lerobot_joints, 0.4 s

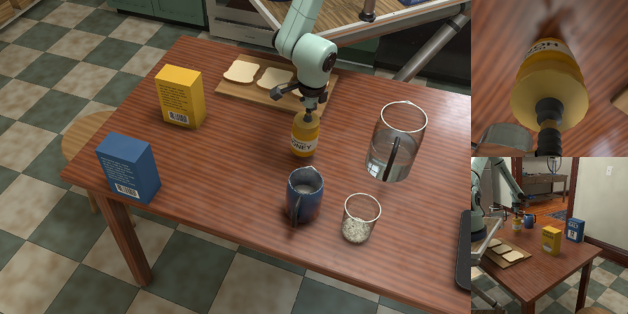R joints -91 51 -31 112 -130 -32 21, 428 464 141, 1 0 -100, 7 -100 0, 0. Camera 872 1164 924, -21 -63 -75, -93 37 -4
{"j1.pos": -91.3, "j2.pos": 51.2, "j3.pos": -31.4, "j4.pos": 111.5, "j5.pos": -130.3, "j6.pos": -31.7, "j7.pos": 21.1, "grip.pos": 0}

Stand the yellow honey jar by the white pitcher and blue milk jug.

{"j1.pos": -92.4, "j2.pos": 54.6, "j3.pos": -29.4, "j4.pos": 109.5, "j5.pos": -128.2, "j6.pos": -30.2, "j7.pos": 22.5, "grip.pos": 0}
